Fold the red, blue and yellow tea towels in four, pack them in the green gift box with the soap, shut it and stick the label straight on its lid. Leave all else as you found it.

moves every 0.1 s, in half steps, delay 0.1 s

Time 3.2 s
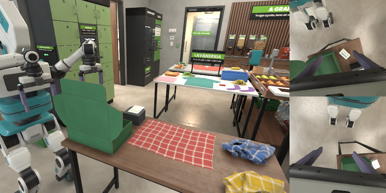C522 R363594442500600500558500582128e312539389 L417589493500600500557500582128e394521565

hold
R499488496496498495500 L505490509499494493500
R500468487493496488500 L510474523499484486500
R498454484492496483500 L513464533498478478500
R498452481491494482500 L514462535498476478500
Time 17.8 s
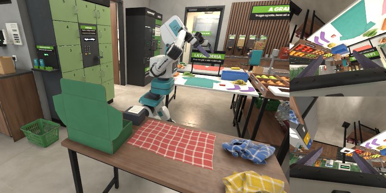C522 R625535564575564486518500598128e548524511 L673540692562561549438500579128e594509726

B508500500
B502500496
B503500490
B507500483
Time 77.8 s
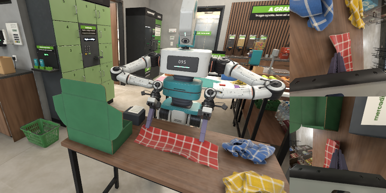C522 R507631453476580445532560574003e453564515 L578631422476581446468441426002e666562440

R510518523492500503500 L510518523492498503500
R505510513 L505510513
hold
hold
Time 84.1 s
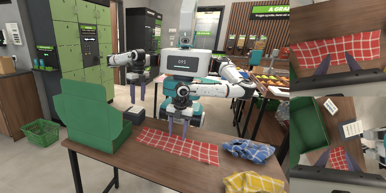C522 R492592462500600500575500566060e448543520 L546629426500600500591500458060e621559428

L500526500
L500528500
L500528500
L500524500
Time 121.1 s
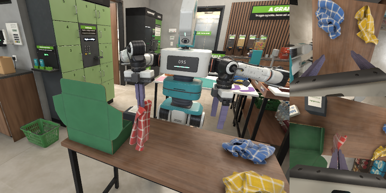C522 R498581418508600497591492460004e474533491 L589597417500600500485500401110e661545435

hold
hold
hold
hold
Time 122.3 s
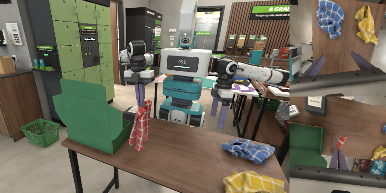C522 R498581418508600497591492460004e474533491 L589597417500600500485500401110e661545435

hold
hold
hold
R480500503497500500500
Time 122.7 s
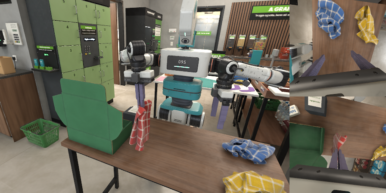C522 R498581418508600497591492460004e474533491 L589597417500600500485500401110e661545435

R461502505
R452504507496502498500
R452504507496502498500
R455504507496500498500
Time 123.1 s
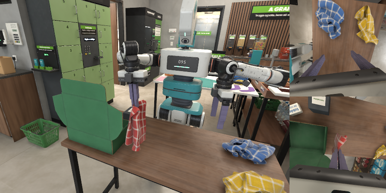C522 R489581419508599494591490460004e470534494 L589597417500600500485500401110e661545435

R455504507496500498500e474500523
R454504506496500498500
R455504507495500497500
R462510510496502495500
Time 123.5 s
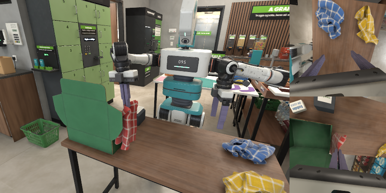C522 R479582421510599491591487461004e464534499 L589597417500600500485500401110e661545435

R469516512498502497500
R471518512498500497500
R471516512496500495500
R471516512498500494500
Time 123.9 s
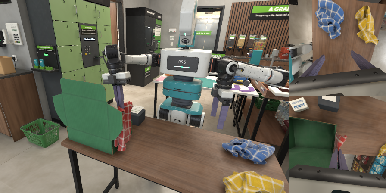C522 R472585423513598488590483461004e459537503 L589597417500600500485500401110e661545435

R471518512498500494500
R471518512496500495500
R471518512496500495500
R471518512
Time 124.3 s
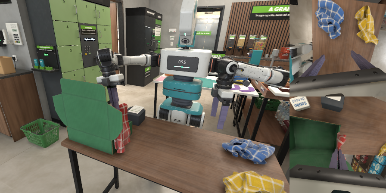C522 R466589426517597486590478461004e455541508 L589597417500600500485500401110e661545435

R471518512498502497500
R473522511498502497500
R475526510498500497500
R476528511498500497500
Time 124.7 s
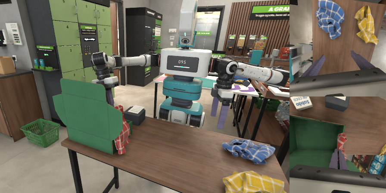C522 R459595429520597484589475462004e451544513 L589597417500600500485500401110e661545435

R476528511e489506519
R477528510498500497500
R476528511
R476528511498500497500
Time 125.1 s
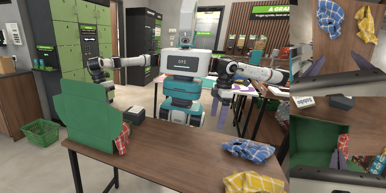C522 R454600431522596483588473462004e449546516 L589597417500600500485500401110e661545435

R475526510
R476528511499502498500
R477528510499502498500
R476528511498500497500
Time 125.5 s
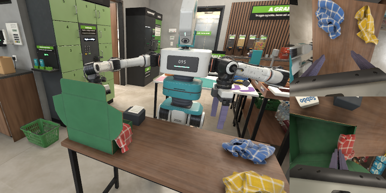C522 R449607434523595481588471462004e448549519 L589597417500600500485500401110e661545435

R475528510
R475528510
R476528511501502502500
R476526511501502504500
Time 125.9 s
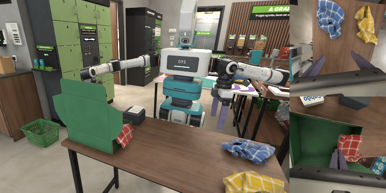C522 R443613436525595480587470462004e447552521 L589597417500600500485500401110e661545435

R476528511501500504500
R476528511502500503500
R475528510502500503500
R475528510501500504500
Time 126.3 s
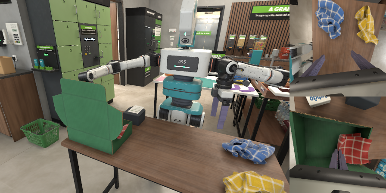C522 R438619438522596482588472461004e447554522 L589597417500600500485500401110e661545435

R476528511501500504500
R476528511502500503500
R476526511502500503500
R475522510502500506500
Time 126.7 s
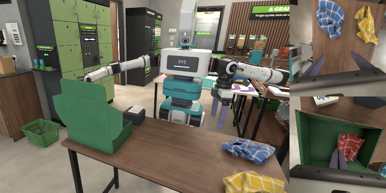C522 R432625441520597483589475461004e448556522 L589597417500600500485500401110e661545435

R473516511502500506500
R476514511502500506500
R476514511502500506500
R473514511503502508500
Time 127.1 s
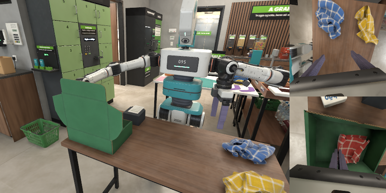C522 R426630444515598485590480461004e448557522 L589597417500600500485500401110e661545435

R473512511503502508500
R473512511502500506500
R476512511502500506500
R485508507
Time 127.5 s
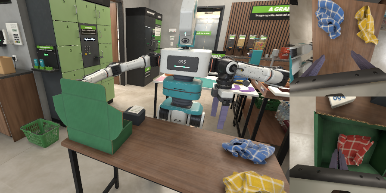C522 R421632446511599486591485461004e448558521 L589597417500600500485500401110e661545435

hold
hold
R502500499
hold
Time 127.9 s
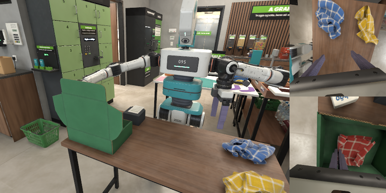C522 R420633446509599487591486460004e448558521 L589597417500600500485500401110e661545435

hold
R509484498e494486502
R519468495
R522462496499500498500
R523464494
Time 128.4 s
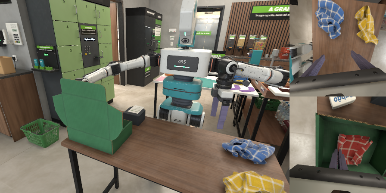C522 R422628446509599487591486460004e447555523 L589597417500600500485500401110e661545435

R522464493499500496500
R522464493
R522462496
R523462494499500498500
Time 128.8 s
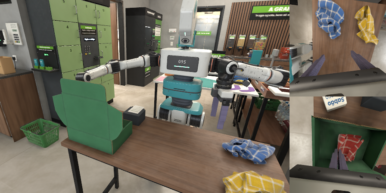C522 R427621444511598486591484461004e446553524 L589597417500600500485500401110e661545435

R523464494
R522464493500500497500
R525462493
R529460492
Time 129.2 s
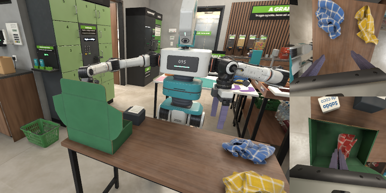C522 R432612443512598486590483461004e446550524 L589597417500600500485500401110e661545435

R531460494502500499500
R531460494
R532460493502498499500
R531460491e503476488
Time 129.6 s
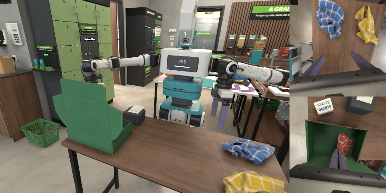C522 R438604442513598486590483461004e446547524 L589597417500600500485500401110e661545435

R531460491502500499500
R532460493503500498500
R532460493
R529460492
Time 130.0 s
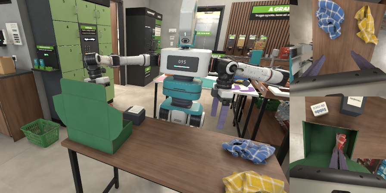C522 R445595440514598488591483461004e447543521 L589597417500600500485500401110e661545435

R528468491
R528478491
R529482488
R529482488
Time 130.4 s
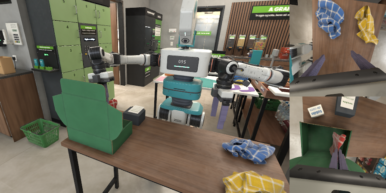C522 R453588437514598488591483461004e449540518 L589597417500600500485500401110e661545435

R527482489
R524482489
R517488492
hold
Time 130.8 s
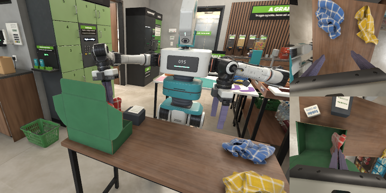C522 R458584435514598488591483461004e450538515 L589597417500600500485500401110e661545435

hold
hold
hold
hold
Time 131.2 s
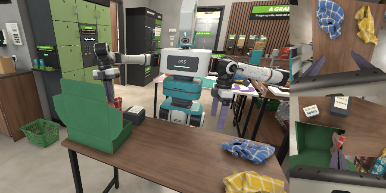C522 R459584435514598488591482461004e450538515 L589597417500600500485500401110e661545435

hold
hold
hold
hold
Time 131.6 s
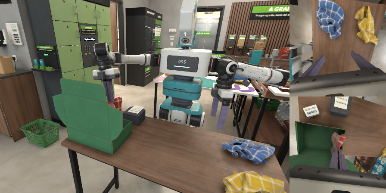C522 R459584435514598488591482461004e450538515 L589597417500600500485500401110e661545435

hold
hold
hold
hold
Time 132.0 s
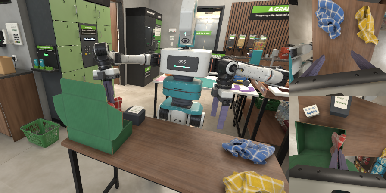C522 R459584435514598488590482461004e450538515 L589597417500600500485500401110e661545435

hold
hold
hold
hold
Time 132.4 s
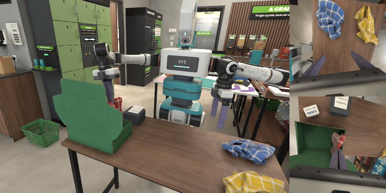C522 R459584435514598488590482461004e450538515 L589597417500600500485500401110e661545435

hold
hold
hold
hold
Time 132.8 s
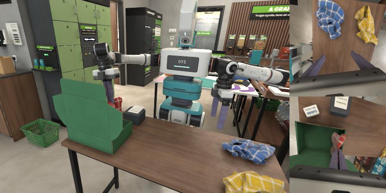C522 R459584435514598488590482461004e450538515 L589597417500600500485500401110e661545435

hold
hold
hold
hold
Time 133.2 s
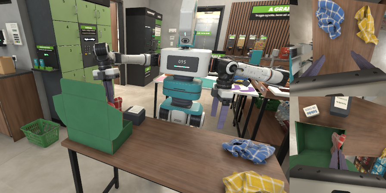C522 R459584435514598488590482461004e450538515 L589597417500600500485500401110e661545435

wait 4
R500500500495502491500
R502500499489502483500
R500502500487502477500
R502502499487502477500
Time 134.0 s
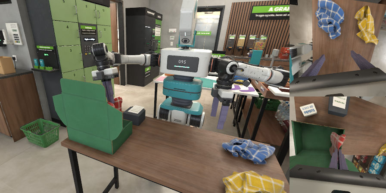C522 R459584435520597484589475461004e449540517 L589597417500600500485500401110e661545435

R502500499487502477500
R502498499487502480500
R502500499487502480500
R500502500488500479500
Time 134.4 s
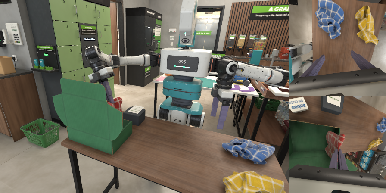C522 R459584434535590475583457463004e446545523 L589597417500600500485500401110e661545435

R487514505490500485500e491514525
R471528512494502492500
R465536517496502495500
R464536516498502497500
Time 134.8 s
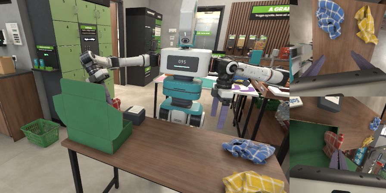C522 R456587436545583468577446466004e444548528 L589597417500600500485500401110e661545435

R467532513
R473526511497500500500
R476524511
R474524513
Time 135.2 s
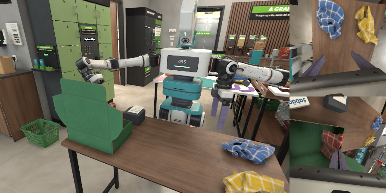C522 R449594439546582466576444467004e443551531 L589597417500600500485500401110e661545435

R474524513499502498500
R476526511
R477526510498502501500
R481528508
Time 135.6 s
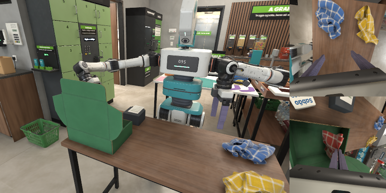C522 R443600441547581465575443467004e443553533 L589597417500600500485500401110e661545435

R482528506497502502500
R482528506
R482528509500500503500
R482528509500502503500
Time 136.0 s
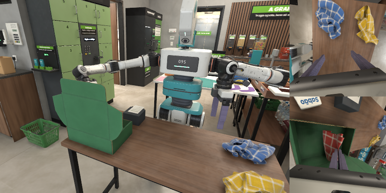C522 R438607443545581463576444467004e443556535 L589597417500600500485500401110e661545435

R483530508
R482528509498502501500
R481528508
R481530508500502503500
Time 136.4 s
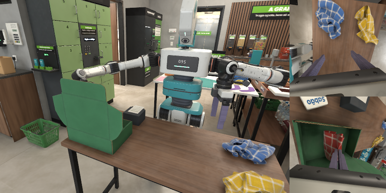C522 R435612445543582462576444467004e443558536 L589597417500600500485500401110e661545435

R482528506
R483528508500500503500e501502504
R485528507498500504500
R483526508499502506500
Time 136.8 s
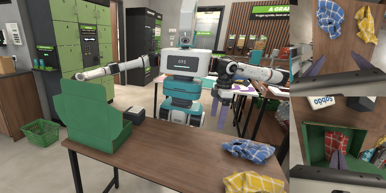C522 R431619447542583462577446466004e443559536 L589597417500600500485500401110e661545435

R485526507502502506500
R487526505502500506500
R487526505502500506500
R485526507502500506500
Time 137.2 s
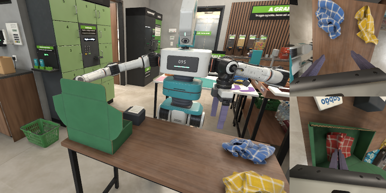C522 R427625448537585462579450466004e444561536 L589597417500600500485500401110e661545435

R485526507501500504500
R487526505501502504500
R492516503
hold
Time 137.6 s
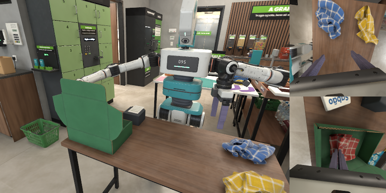C522 R424630450534586463581453465004e444562536 L589597417500600500485500401110e661545435

hold
hold
hold
R510482497502498503500
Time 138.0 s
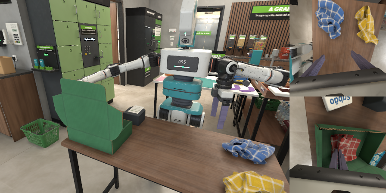C522 R424631450534586463581453464004e444563536 L589597417500600500485500401110e661545435

R522466493505498503500
R524460492508498504500
R525462493507498502500
R527462492507496502500
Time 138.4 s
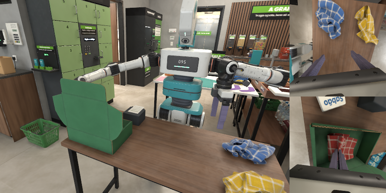C522 R428625449532588466582456464004e443560537 L590597417500600500485500401110e661545435

R525460493507496502500
R525460490507498502500
R525460490507498502500e500474490
R525462493508498504500e500476487
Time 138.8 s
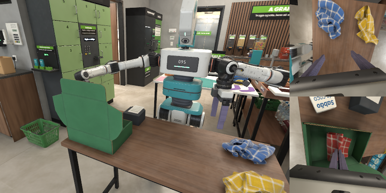C522 R433616447531591471584460463004e443556535 L589597417500600500485500401110e661545435

R525460493507498505500e500482484
R525462493505496503500e502484486
R524462492507496502500
R525464490507498502500
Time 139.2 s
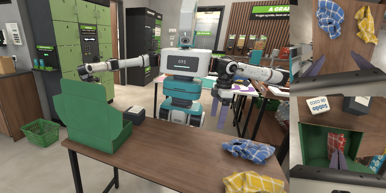C522 R440607445528593477586465463004e443551531 L589597417500600500485500401110e661545435

R524466489504500502500
R525466490504500502500
R524466492504498502500
R524468489504498502500
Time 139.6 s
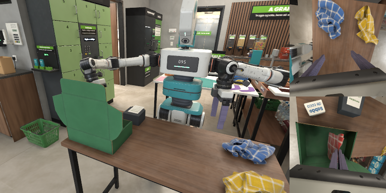C522 R445599443526595481587468462004e444548527 L589597417500600500485500401110e661545435

R524468489504500502500
R524466492504500502500
R525466490504498502500
R524468489505498503500
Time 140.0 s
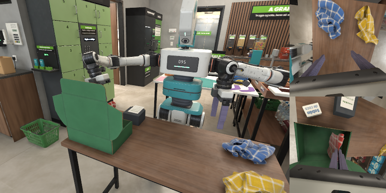C522 R450592441525595483588470462004e446545524 L589597417500600500485500401110e661545435

R524468489505500503500
R524468489504500502500
R523470490504500502500
R523480490
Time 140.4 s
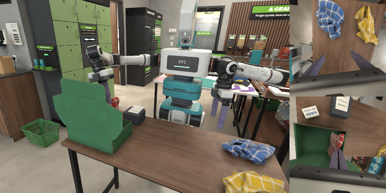C522 R455585438523596487588473462004e448541518 L589597417500600500485500401110e661545435

R525492490
R527496489502498499500
R524498489e509494488
R524498489e505492491
